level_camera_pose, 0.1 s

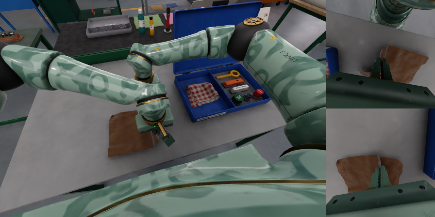R -70 434 326, -1 100 0, 96 1 28, 3. L -26 432 166, 0 100 0, -96 0 -27, 4. Base. Head -15 58. Camera 556, 0 85 53, 100 0 0
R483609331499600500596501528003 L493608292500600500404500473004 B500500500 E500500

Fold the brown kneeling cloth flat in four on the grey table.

R482608331499600500596501528002 L493607291500600500404500473000 E501499
